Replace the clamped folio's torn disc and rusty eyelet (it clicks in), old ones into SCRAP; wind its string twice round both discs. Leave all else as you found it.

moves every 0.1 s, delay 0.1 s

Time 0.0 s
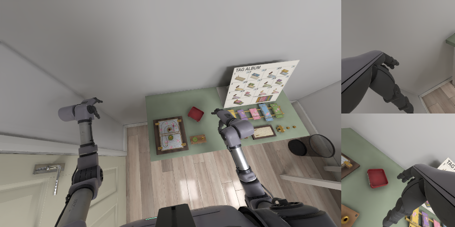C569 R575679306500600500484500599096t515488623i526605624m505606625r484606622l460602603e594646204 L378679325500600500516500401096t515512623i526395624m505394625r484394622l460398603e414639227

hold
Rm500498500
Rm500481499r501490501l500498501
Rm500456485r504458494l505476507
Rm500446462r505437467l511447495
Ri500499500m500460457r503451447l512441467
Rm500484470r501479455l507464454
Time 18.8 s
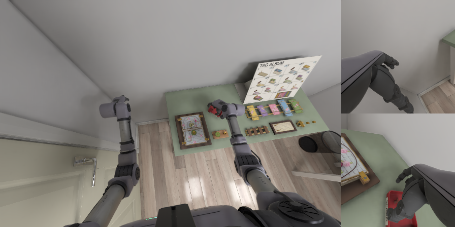C569 R580709336500600501439500579040t515509618i524585622m505543575r489540566l473538560e588645239 L424678328500600500517500401096t515512623i526395624m505394625r484394622l460398603e452647230

R464498478499470500500t501504493i500496493
R466499479499470501500t500502497i500496495
R466499480500470501500t500504499i500496499m500500499l500500499
R466500479500470501500t500501500i500499499m500501500l500499500
R465501478499470500500t500502500i500498499
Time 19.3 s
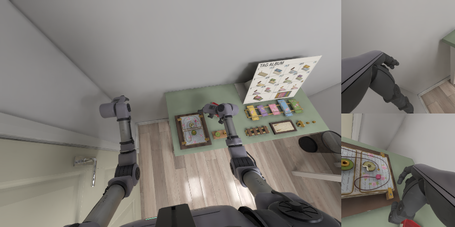C569 R563708325500600501408500538027t516517608i524576610m505543574r489540566l473538559e582647239 L424678328500600500517500401096t515512623i526395624m505394625r484394622l460398603e452647230

R467500480499471500500t500499500i500500499
R470500482499473500500
R474501485499478500500i500501500m500499500
R478504487499484500500
R482508489500489500500
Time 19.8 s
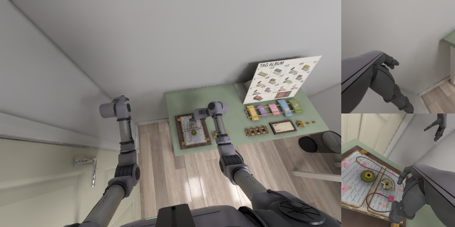C569 R547709315500600500400500493028t516517608i524576610m505544575r489540566l473537560e570649241 L424678328500600500517500401096t515512623i526395624m505394625r484394622l460398603e452647230

R484512490500493500500
R487513491500496500500
R491512494
R496507497
hold
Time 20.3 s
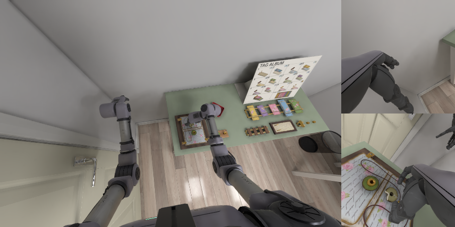C569 R541715311500600500401500484028t516517608i524576610m505543574r489540566l473537560e564650240 L424678328500600500517500401096t515512623i526395624m505394625r484394622l460398603e452647230

hold
R500500500
hold
R500503500
R500506500
R500509500499500501500
R500510500
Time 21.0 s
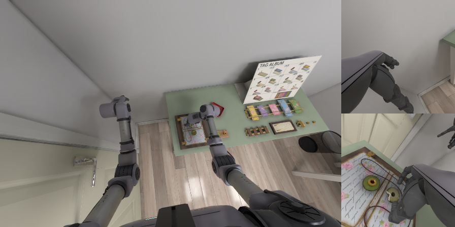C569 R541716310500600500401500484028t516517608i524576610m505543574r489540566l473537560e564649241 L424678328500600500517500401096t515512623i526395624m505394625r484394622l460398603e452647230

R501510500
R500508499
hold
R500501500
hold
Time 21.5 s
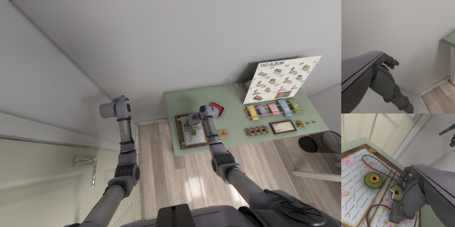C569 R541720310499600499401499484028t516517608i524576610m505543574r489540566l473537560e564649242 L424678328500600500517500401096t515512623i526395624m505394625r484394622l460398603e452647230

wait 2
Rt500504500i500498500
Rt500507500i500495500
hold
Ri500495500
Rt500499500i500499500
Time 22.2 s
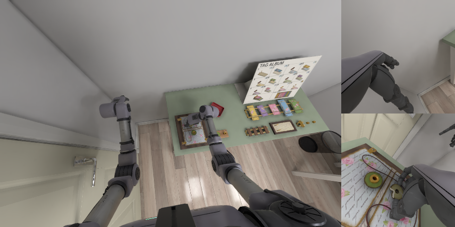C569 R541720310499600500401499484021t515522609i523572610m505543574r489540566l473537560e564649242 L424678328500600500517500401096t515512623i526395624m505394625r484394622l460398603e452647230

Rt500499499i500498499m500500497r500500498l500501498
Rt501501499i500497499r500500497l500500497
Rt501503499m500500497r500500497
Rm500500497r500500497l500500498
Rt500503500r500501498
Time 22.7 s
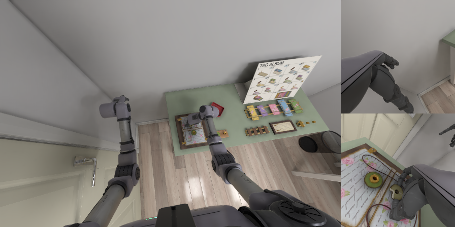C569 R541720310499600500401499484021t516521608i523571609m505543571r489540562l473537557e564649242 L424678328500600500517500401096t515512623i526395624m505394625r484394622l460398603e452647230

Rm500501498l500501499
Rl500501499
R500495500
R501489500
R506485503
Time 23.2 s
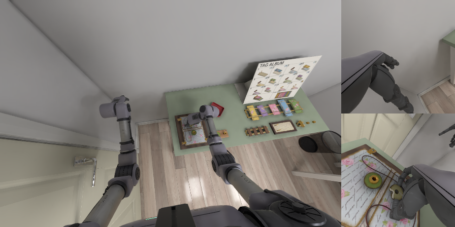C569 R541718310499600500401499484021t515522608i523571609m505544569r488541561l473538555e564649241 L424678328500600500517500401096t515512623i526395624m505394625r484394622l460398603e452647230

R513484508500501500500
R524487515500506500500
R532491519500512500500
R535495519500520500500
R534499519500525500500
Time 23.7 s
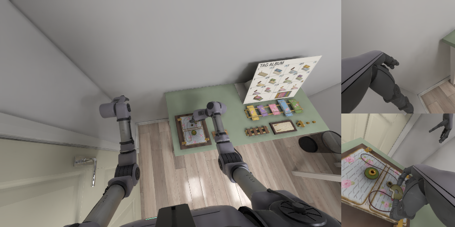C569 R553712318500600500400500500021t515522608i523571609m505544569r488541561l473538555e575647243 L424678328500600500517500401096t515512623i526395624m505394625r484394622l460398603e452647230

R533501518500528500500
R534501519500529500500
R534501519500529500500
R534501519501529499500
R534501519501530499500
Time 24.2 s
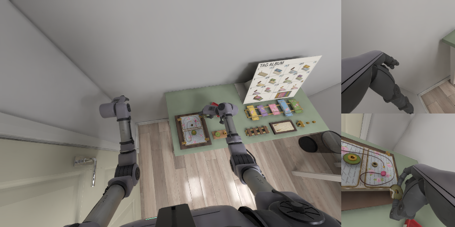C569 R571713328500600499413500550021t515522608i523571609m505544569r488541561l473538555e586645241 L424678328500600500517500401096t515512623i526395624m505394625r484394622l460398603e452647230

R533501519501530500500
R534501520500529500500
R534501520500529499500
R531501518501526499500
R529503517501524499500
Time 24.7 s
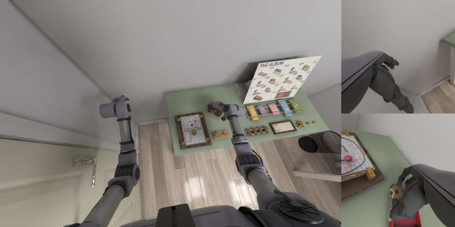C569 R588713338499600500449500586021t515522608i523571609m505544569r488541561l473538555e590644242 L424678328500600500517500401096t515512623i526395624m505394625r484394622l460398603e452647230

R528507516500518499500
R526511515500512499500
R521512512500506499500
R514510508
R507506504
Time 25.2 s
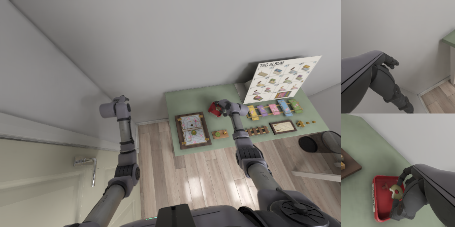C569 R599718345500600499466501594021t515522608i523571609m505544569r488541561l473538555e590640250 L424678328500600500517500401096t515512623i526395624m505394625r484394622l460398603e452647229

hold
hold
hold
R499504500
R499508500501501500500
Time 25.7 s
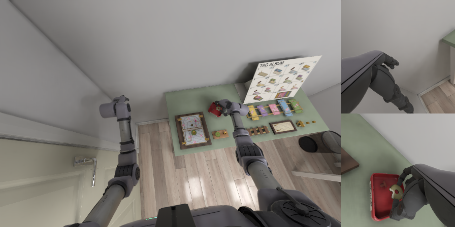C569 R600719345500600499466501594021t515522608i523571609m505544569r488541561l473538555e590640251 L424678328500600500517500401096t515512623i526395624m505394625r484394622l460398603e452647230

R499513501
R500517501
R500515501
R500510500
R500508497
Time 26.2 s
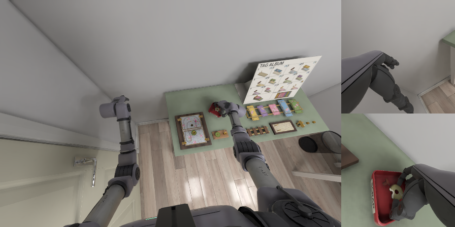C569 R600726345500600500467500594021t515522608i523571609m505544569r488541561l473538555e587638256 L424678328500600500517500401096t515512623i526395624m505394625r484394622l460398603e452647229

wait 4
Rt500501500i500499500
Rt500499500i500501500
hold
Rt500499500i500501500
Rt500498500i500501500
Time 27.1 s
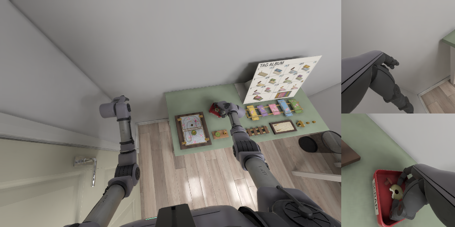C569 R600726345500600500467500594023t515520609i523572610m505544569r488541561l473538555e587638257 L424678328500600500517500401096t515512623i526395624m505394625r484394622l460398603e452647230

Rt500496500i500503500
Rt500497500
hold
hold
Ri500501500m500500501r500500501l500500501
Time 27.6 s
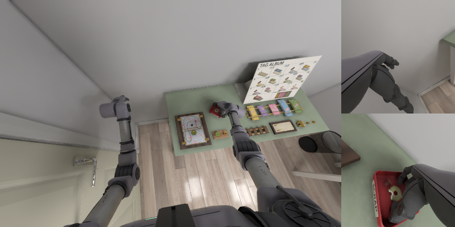C569 R600726345500600500467500594028t515517609i523575610m505544569r488541561l473538555e587638257 L424678328500600500517500401096t515512623i526395624m505394625r484394622l460398603e452647230

R500495500m500500503r500499503l500499502
R500489500m500499504r500499504l500499503
R501481500m500499504
R501475500r500500502l500500502
R500477500
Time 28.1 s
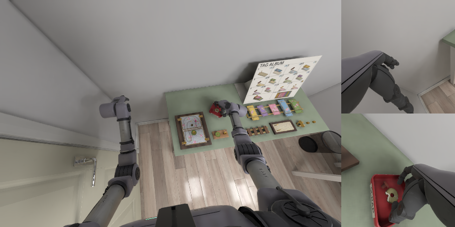C569 R600719345500600500467500594028t515517609i524576610m505543573r489540565l473537559e589640251 L424678328500600500517500401096t515512623i526395624m505394625r484394622l460398603e452647230

R499484499
R500493499
hold
hold
hold
R499499495500498500500
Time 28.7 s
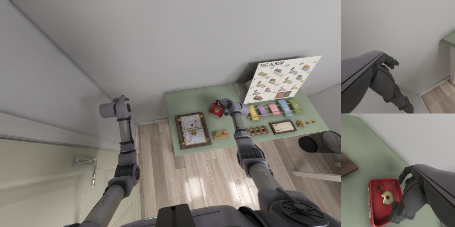C569 R600715345500600500467500594028t515517609i524576610m505543574r489540566l473538559e591640249 L424678328500600500517500401096t515512623i526395624m505394625r484394622l460398603e452647230

R498499488500495500500
R496499476500490500500
R494498466500487500500
R492498457499484500500
R492498453499482501500
